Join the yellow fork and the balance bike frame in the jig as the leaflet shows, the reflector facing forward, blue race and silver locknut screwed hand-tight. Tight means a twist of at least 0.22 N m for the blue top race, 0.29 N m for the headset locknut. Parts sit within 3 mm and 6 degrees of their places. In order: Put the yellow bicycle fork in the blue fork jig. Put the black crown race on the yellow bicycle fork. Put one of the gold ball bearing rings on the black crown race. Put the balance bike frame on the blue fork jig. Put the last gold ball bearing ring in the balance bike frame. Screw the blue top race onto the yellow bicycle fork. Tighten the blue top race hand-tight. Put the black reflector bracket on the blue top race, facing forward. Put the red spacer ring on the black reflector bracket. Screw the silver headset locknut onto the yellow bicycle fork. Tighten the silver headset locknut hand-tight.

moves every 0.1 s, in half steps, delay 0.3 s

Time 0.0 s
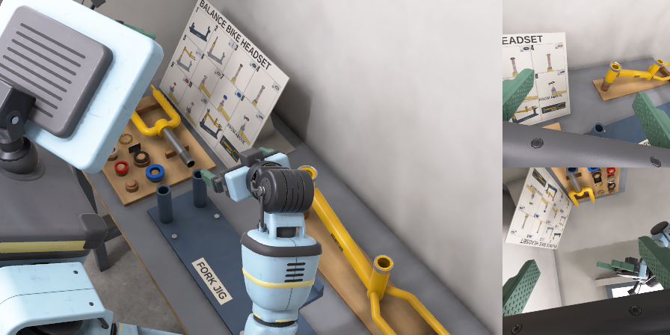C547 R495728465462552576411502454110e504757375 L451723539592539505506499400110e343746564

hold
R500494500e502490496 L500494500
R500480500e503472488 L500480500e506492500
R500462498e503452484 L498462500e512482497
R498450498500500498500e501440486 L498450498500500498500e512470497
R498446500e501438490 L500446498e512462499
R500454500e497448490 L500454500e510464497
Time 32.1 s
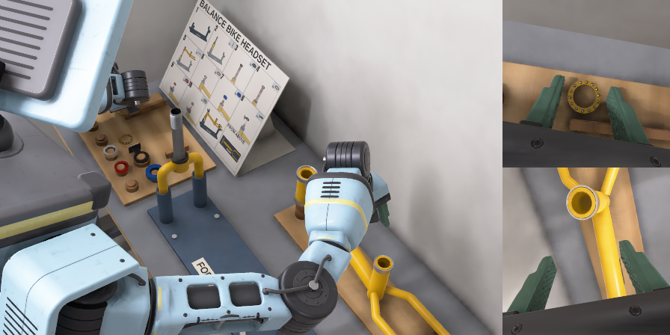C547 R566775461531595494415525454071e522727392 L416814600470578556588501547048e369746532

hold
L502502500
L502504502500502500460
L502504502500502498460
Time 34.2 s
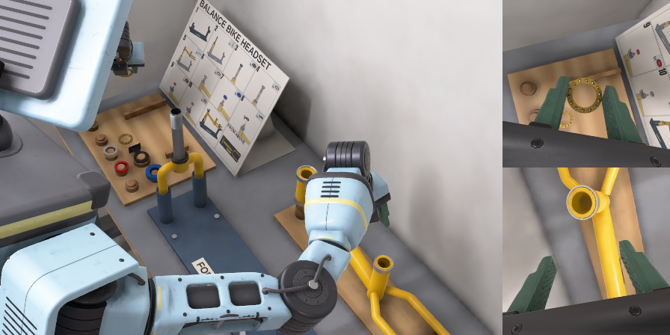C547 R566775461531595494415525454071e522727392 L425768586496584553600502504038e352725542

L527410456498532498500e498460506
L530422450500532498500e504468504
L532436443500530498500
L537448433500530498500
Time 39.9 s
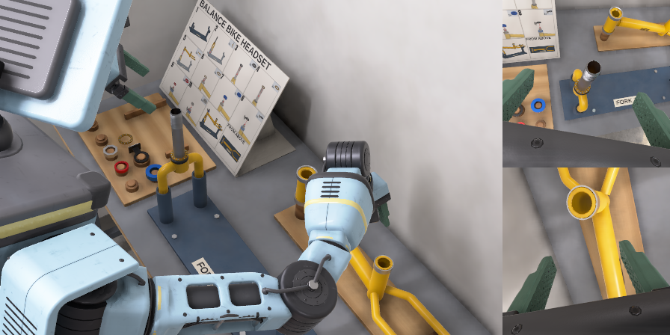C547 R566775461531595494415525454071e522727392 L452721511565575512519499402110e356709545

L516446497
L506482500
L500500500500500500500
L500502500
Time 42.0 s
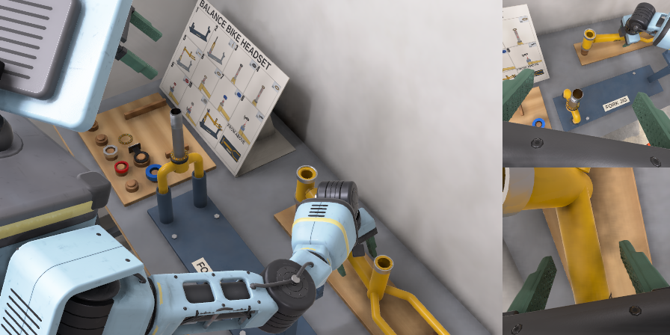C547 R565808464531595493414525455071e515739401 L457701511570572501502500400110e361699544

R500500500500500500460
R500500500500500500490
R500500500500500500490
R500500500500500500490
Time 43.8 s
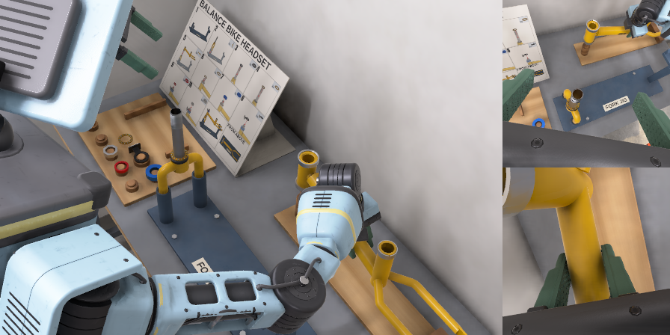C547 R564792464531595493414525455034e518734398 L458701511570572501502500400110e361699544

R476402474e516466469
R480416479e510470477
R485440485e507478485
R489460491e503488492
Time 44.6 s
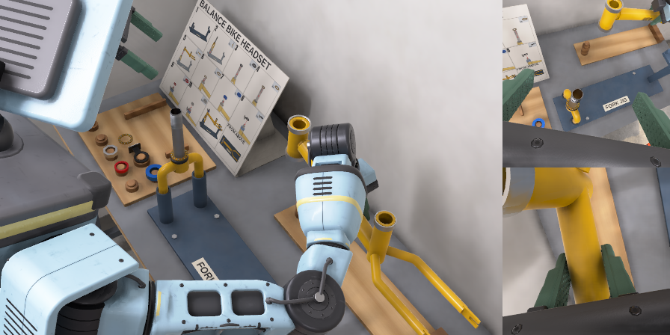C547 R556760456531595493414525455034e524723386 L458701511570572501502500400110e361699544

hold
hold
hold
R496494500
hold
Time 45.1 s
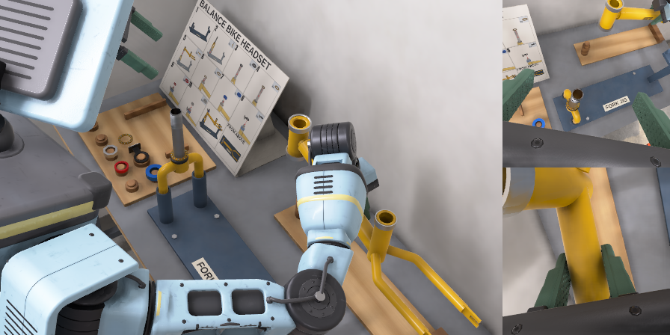C547 R557760456531595493414525455034e524723386 L458701511570572501502500400110e361699544

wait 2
R490488501
R480478499
R464464501e504480494
R450454502e507460491
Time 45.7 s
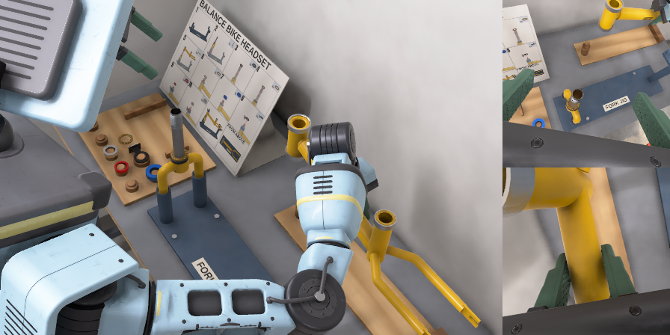C547 R556760456531595493414524455034e524723386 L458701511570572501502500400110e361699544

R436442501e510442493
R424434502500498500500e508436499
R418434502e506430500
R416442500e502428504
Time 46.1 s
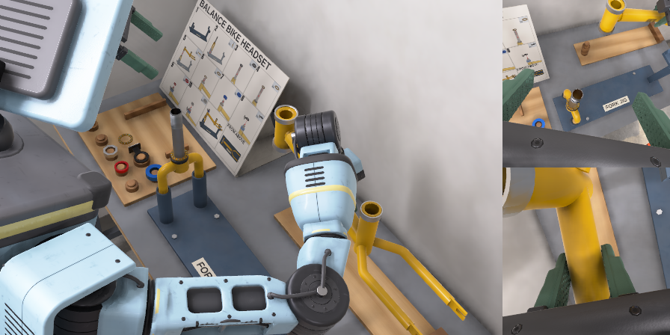C547 R548753456531595493414525456034e525718385 L458701511570572501502500400110e361699544

R412454501500498500500e499430508
R408464501e495428510
R404478501e491432517
R404488503e486434527
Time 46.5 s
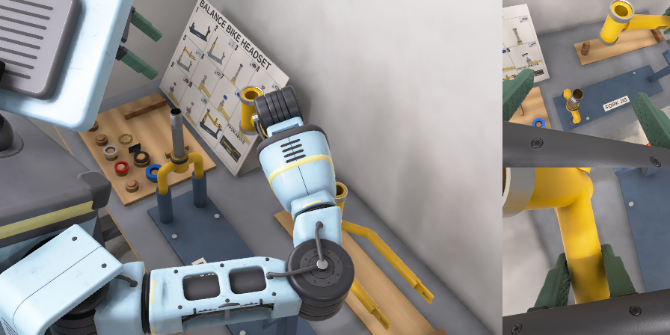C547 R530741456531595494414525455034e526704386 L458701511570572501502500400110e361699544

R412496501500496500500e486448527
R426496500e488470527
R448496500e494488521
R470498500e495496516
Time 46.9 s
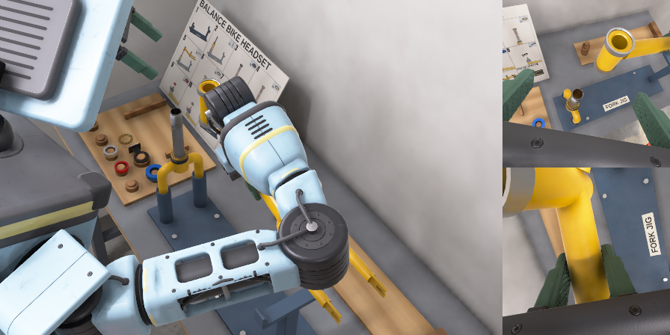C547 R509738457531595494414526455034e524690390 L458701511570572501502500400110e361699544

R484498501e498496506
Re498494502
hold
hold
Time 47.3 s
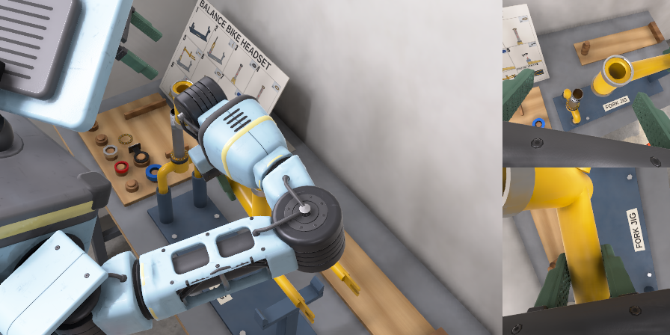C547 R499738457532595495415526454034e522686395 L458702511570572501502500400110e361699544

R491496515
R484496529e490488531
R478498534500500500500e481474536
R480498534e481476536
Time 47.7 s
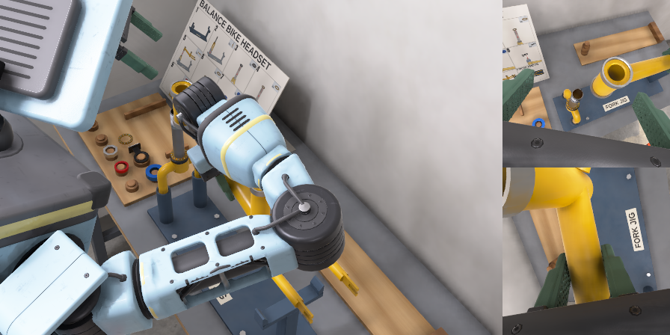C547 R499738457531595494415526454034e522685395 L458701511570572501502500400110e361699544

R482498531500500500500e485492535
R482498529e486498533
R489494519e490496521
R494496506500500500500e498498504
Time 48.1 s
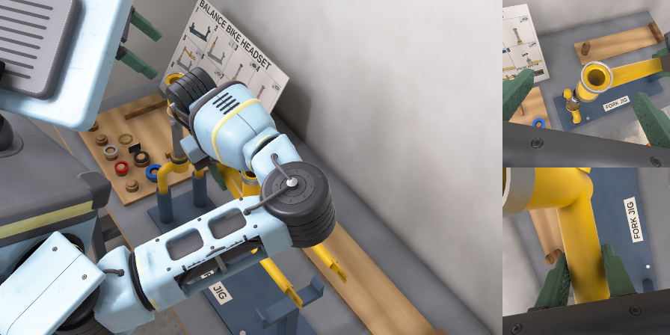C547 R495739465531595494415525454034e519682402 L457702511570572501502500400110e361699544

hold
hold
R498500498
R498506498
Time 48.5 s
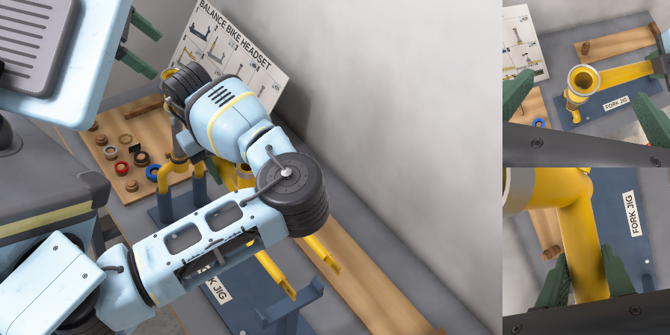C547 R493739468531595493415525454034e517682407 L458701511570572501502500400110e360699544

R498510498
R500510500
R500510500
R498514500
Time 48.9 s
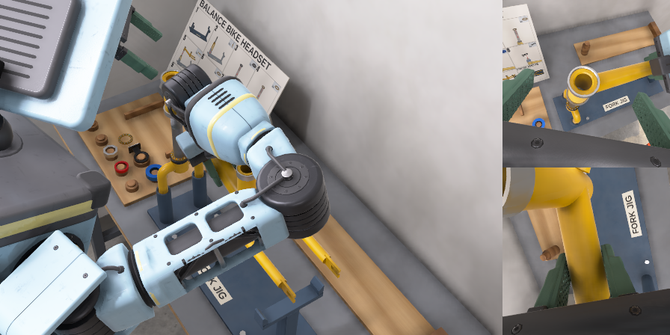C547 R493741468531595493415525454034e517683407 L458701511570572501502500400110e360699544

R498530500
R498544500
R498552498
R498552500
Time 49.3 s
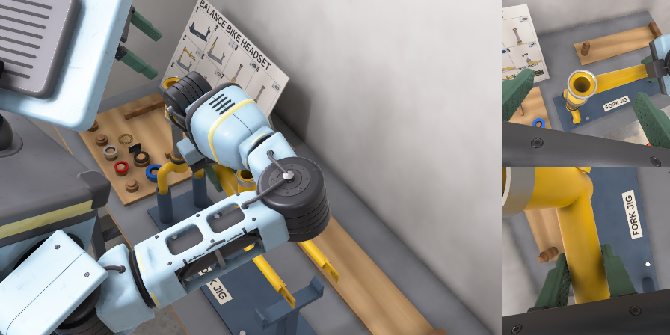C547 R493746468531595494415525454034e518685408 L458701511570572501502500400110e360699544

R498552500e501524508
R498552500e499524510
R498552500e499528510
R498548500e499526508
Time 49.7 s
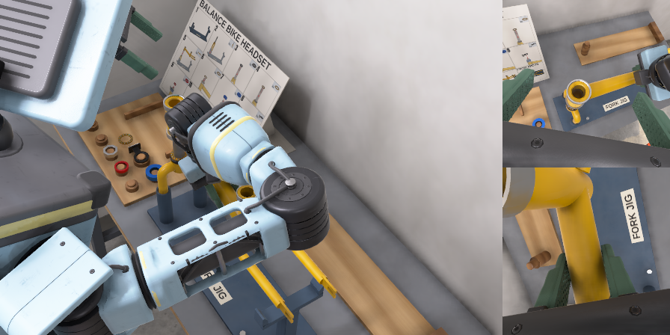C547 R494758468531595493415525454034e519692409 L458701511570572501502500400110e360699544

R498536498e498520506
R498520500e498512504
R500506500e500504500
Re500498500
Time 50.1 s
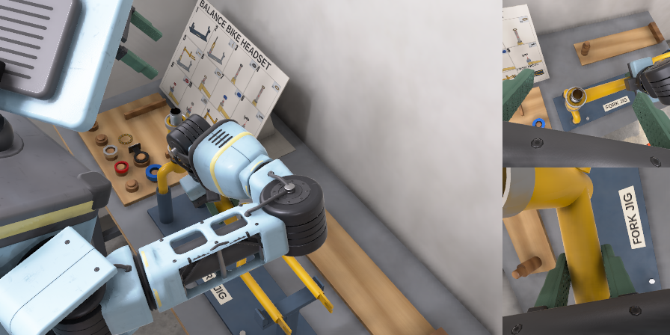C547 R493771468531595493415525454034e519698411 L458701511570572501502500400110e361699544

hold
R498494498
R498500500500500498531
R498500500
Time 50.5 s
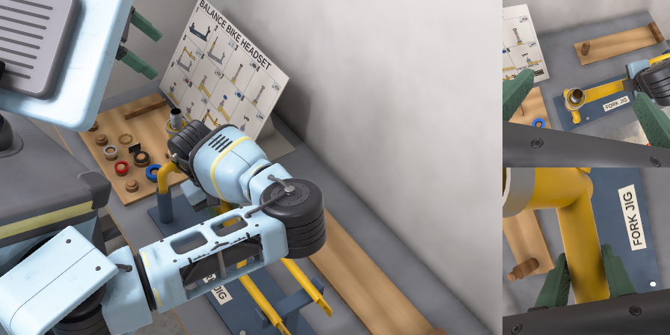C547 R493773468531595494415525454034e519700411 L458702511570572501502500400110e361699544

hold
hold
hold
hold
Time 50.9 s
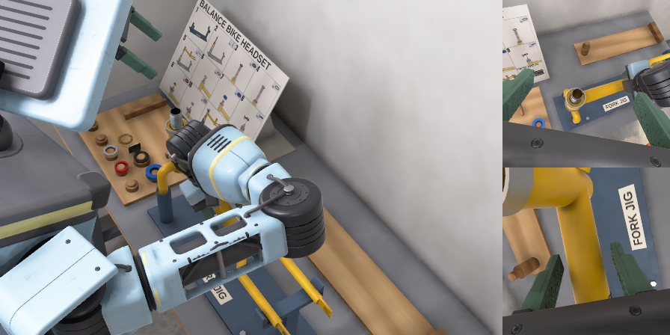C547 R493773468532595494415526454053e518700411 L457701511570572501502500400110e361699544

hold
hold
R502500500
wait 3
R494456502 L481518538496492504486
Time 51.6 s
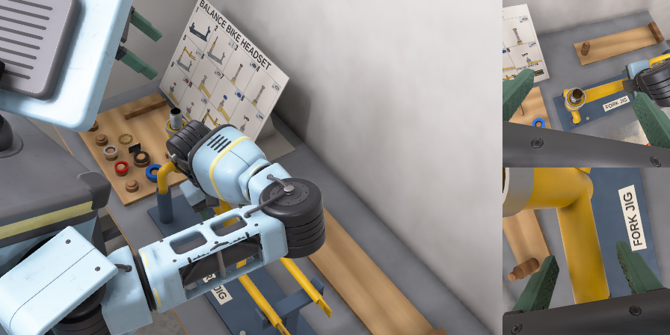C547 R493773468532595494415526454065e518700411 L457701511570572501502500400110e361699544

R486414503 L459538573493484511472
R482400501e496442494 L448544586491482513500
R485406491e495446490 L450542584491482511473
R497424466e506454467 L456542582493482511500
R505444439 L458546579493480513490
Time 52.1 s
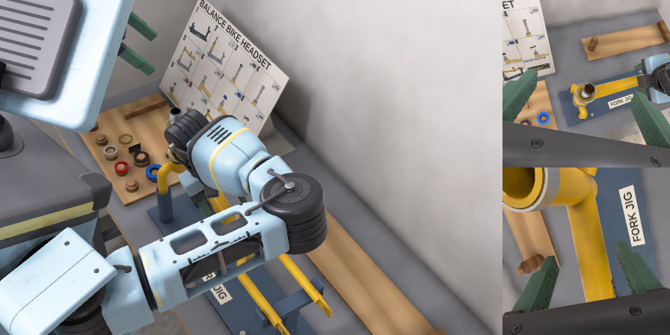C547 R492764468532595494415526454065e518695411 L453705519567574503508498400096e355702545

R512458419 L460552575493480513500
R515464409 L461556569495480510493
R515466405 L464564561495480510500
R515470411 L468570555495480510496
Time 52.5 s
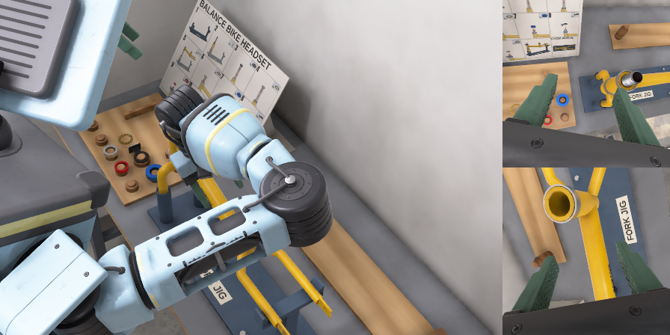C547 R491747461532595494415526454065e519685404 L443715537559580507522492403059e342706544

R510482445 L472576548495478510500
R503496482498502500500 L477584542495478510500e482516495
R500500500 L481590538495478510500e490516497
L482594531497480510500
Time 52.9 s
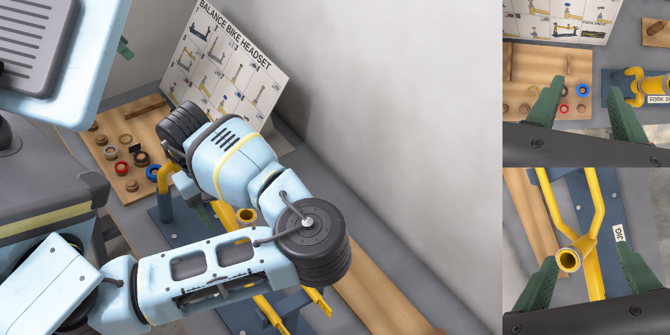C547 R494739441532595495415526454065e524683384 L435730551551585512538490408048e334710543

L486596523497480508500
L486600521497478508500
L486600523497478508500
L486600523499478508500
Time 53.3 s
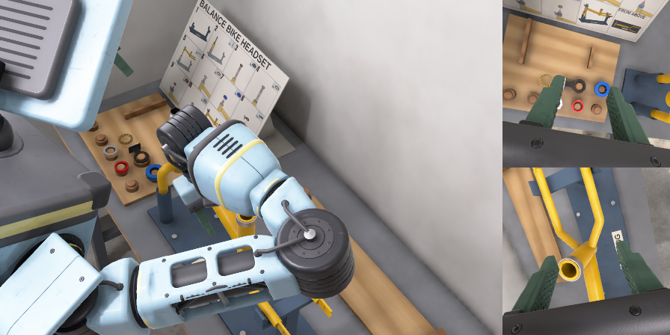C547 R494738439532595494415526455065e524683382 L430749559541590516553491416048e331714542

L486600523499478508500
L486600523499478508500e516528497
L488598523499478508500
L486598523501478508500
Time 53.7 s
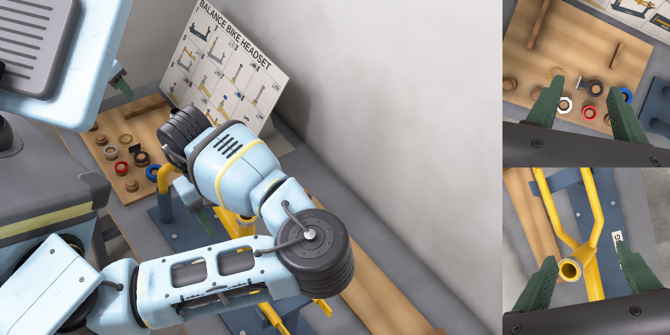C547 R494738439532595493415526455065e524683382 L427772564533592520567493426048e332722541

L486600521501478508500
L486592521501480508500
L491556513500488504500
hold
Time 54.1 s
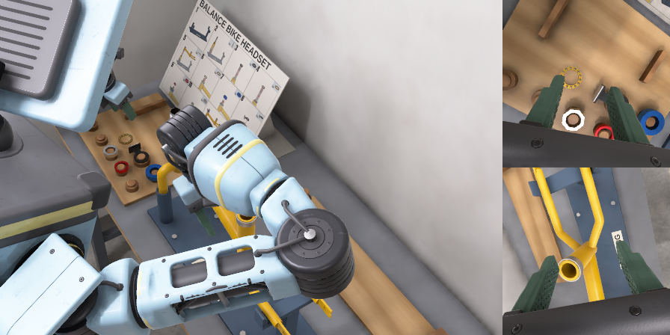C547 R494738439532595493415526455065e524683382 L424791568524594523577496437048e336729540

hold
hold
hold
hold
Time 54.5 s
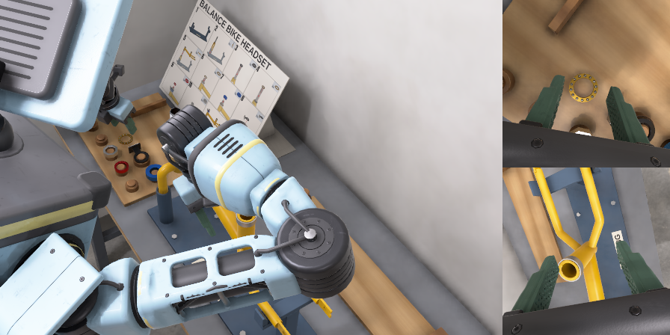C547 R494738439532595493415526455065e524683382 L421807572517595526584500446048e340734538

hold
L500500502
hold
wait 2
L502520500500498502500
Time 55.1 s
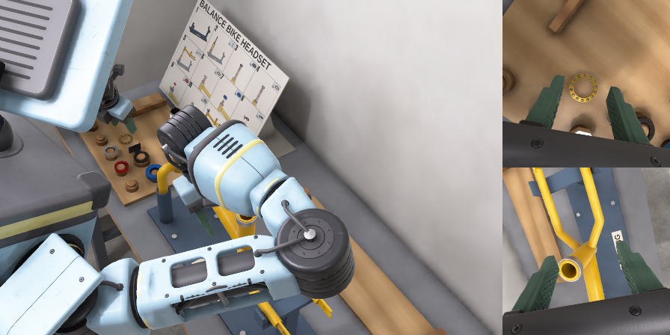C547 R494738439532595493415526455065e524683382 L421807572517595526584500446048e340734538

L502540498
L502542498
L500534500
L500520500
L498508500
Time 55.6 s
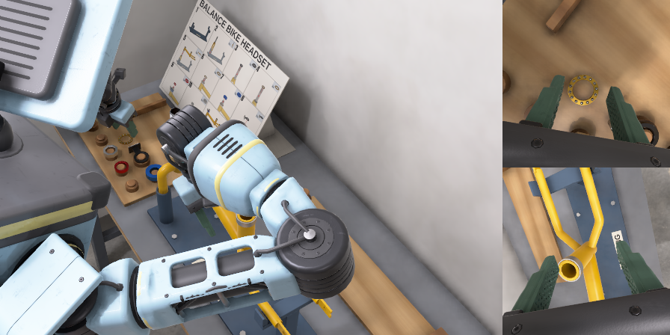C547 R494738439532595493415526455065e524683382 L422810572516595526585500447048e341736538

hold
hold
L500500500500498500460
L500500500500498500460
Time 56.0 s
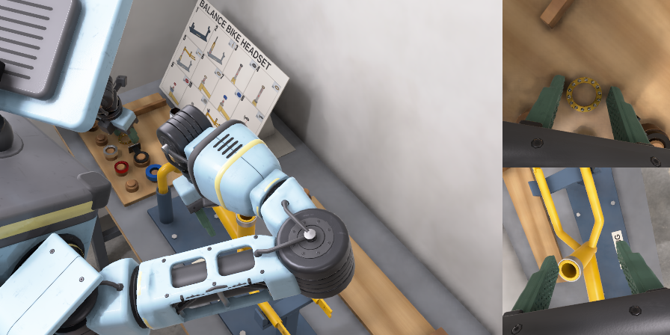C547 R494738439532595493415526455065e524683382 L422816572516595526585500447048e343738537

L500500500500500500460
hold
L500500500
hold
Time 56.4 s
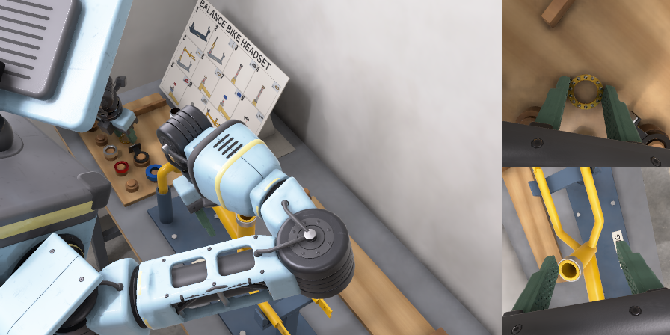C547 R494738439532595493415526455065e524683382 L422816572516595527585500448037e343739537

hold
L502476498
L504448496500502500500e491472509
L507422489500508500500
L514406479498512500500
L516400475498512502500
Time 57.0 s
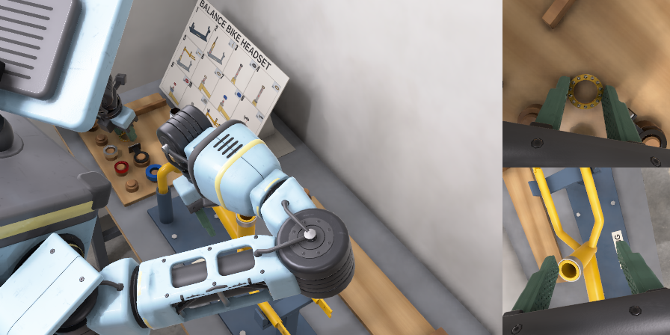C547 R494738439532595493415526455065e524683382 L422813572516595527585500447037e342738537

L516398477498514502500
L516398479498514500500
L516400477500514500500
L516400477500514502500
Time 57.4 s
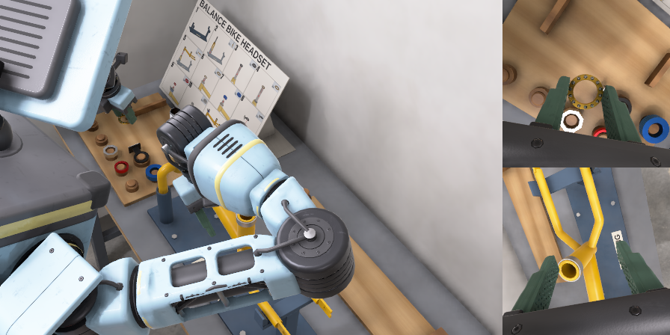C547 R494738439532595493415525455065e524683382 L424795568518595525581500441037e340730540

L518398477500514502500e513460511
L518400477498512500500e515458511
L516402475498512500500
R500500500 L518406473500514500500
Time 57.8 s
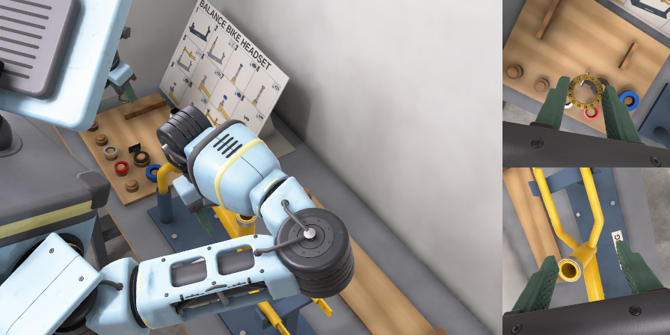C547 R494738439532595493415526455065e524683382 L429769562520595522573501432037e340722542

L524412470500514500500
L527422464500514500500
L533434455500514500500
L538446447500512500500
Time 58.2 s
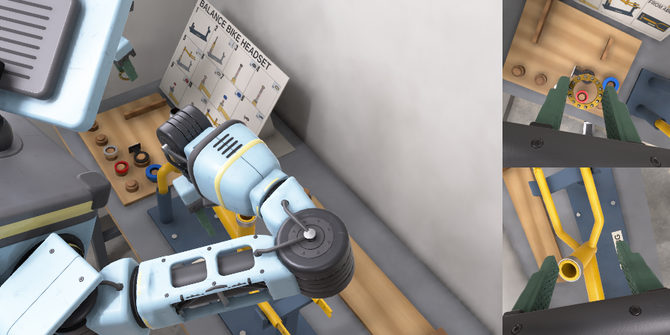C547 R494738439532595493415526455065e524683382 L433748557522595520566500425037e344714544

L542456441500512500500
L547470434500514500500
L553482428500514500500
L558490421500514500500e566486491
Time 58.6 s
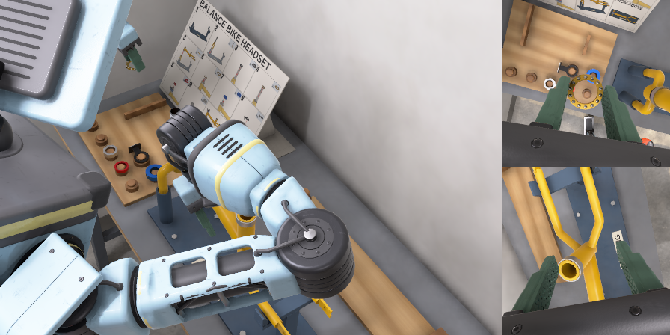C547 R494738439532595493415526455065e524683382 L440734546524595518558500419037e353708545

L560496415500514498500
L562500413500512498500
L560502417500512500500
L549508434500510500500
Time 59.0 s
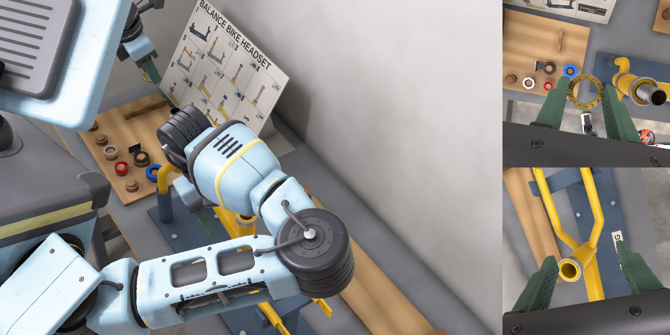C547 R494738439532595493415526455065e524683382 L452730530526595515549501413037e367705543

L533516453500508498500
L516522477
L504520494
L500512500
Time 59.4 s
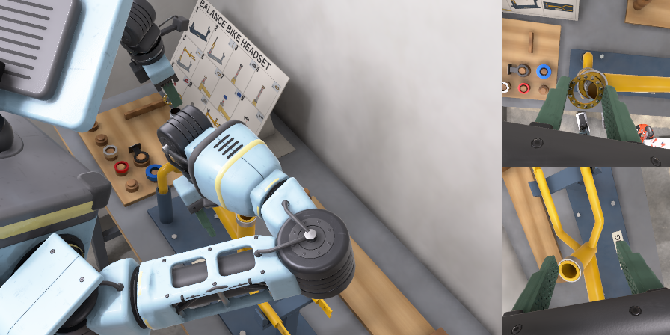C547 R494738438532595493415526455065e524683382 L464731513528595513542501409037e383704539

hold
hold
L498498498
L496498498
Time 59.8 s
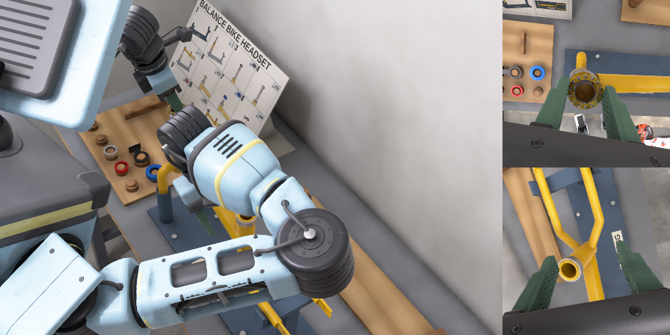C547 R494738439532595493415526455065e524683382 L465735511528595513540500409037e384707538

hold
hold
hold
L500502498500500502500
hold
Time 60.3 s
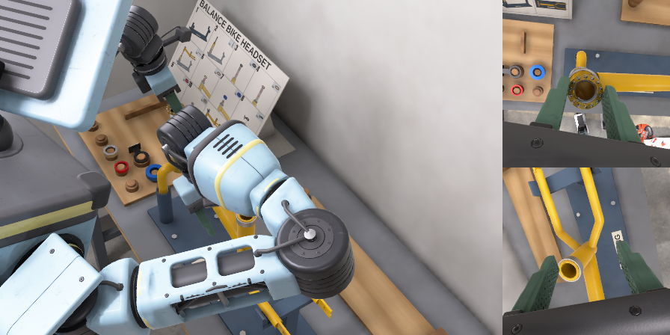C547 R494738439532595493415526455065e524683382 L465734511528595513541500409037e384707538

L500508500
L500516500
L500532500
L500544500
L500540500
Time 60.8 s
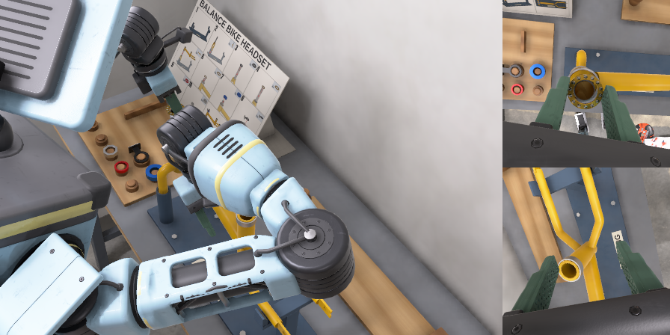C547 R494738439532595493415526455065e524683382 L465735511528595513541501409037e384707538

L500526500
L500514500
hold
hold
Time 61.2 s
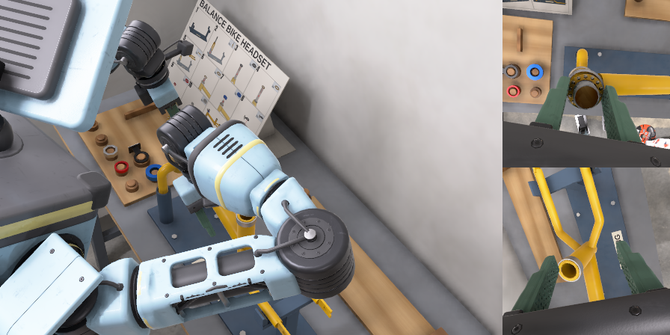C547 R494738439532595493415526455065e524683382 L465743511528595513540501409037e383711538

hold
L500500500500500500514
L500500500500500500512
hold
hold
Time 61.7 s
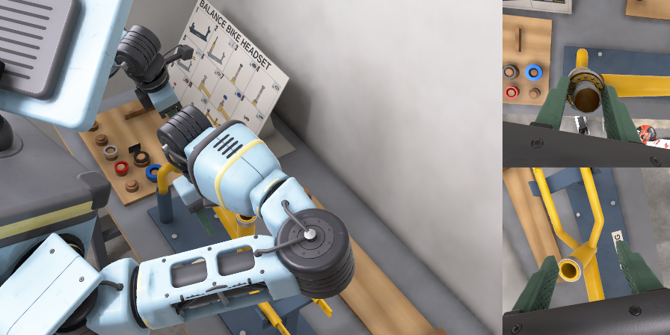C547 R494738439532595493415526455065e524683382 L465745511528595513540501409037e383712538

hold
hold
L500454500
L496416502
L487430515496494500500
